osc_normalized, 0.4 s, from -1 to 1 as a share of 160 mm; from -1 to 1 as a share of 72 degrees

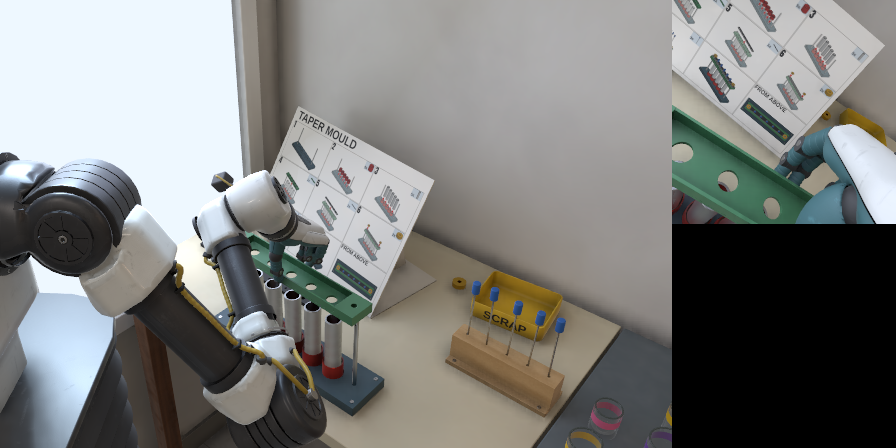R 369 -365 983, 3 9 -100, 77 -64 -4, 44, tips 16 17 124, 23 76 125, 6 76 126, -11 43 56, -22 42 51. Base. Camera -586 -457 1729, 83 2 -56, 3 -100 1

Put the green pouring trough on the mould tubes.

[0.017, -0.011, 0.007, -0.017, 0.013, 0.017, 0.40, 0.000, 0.000, 0.000, 0.000, 0.000, 0.000, 0.000, 0.000, 0.000, 0.000, 0.000, 0.000, 0.000, 0.000, 0.000, 0.000, 0.000, 0.000]
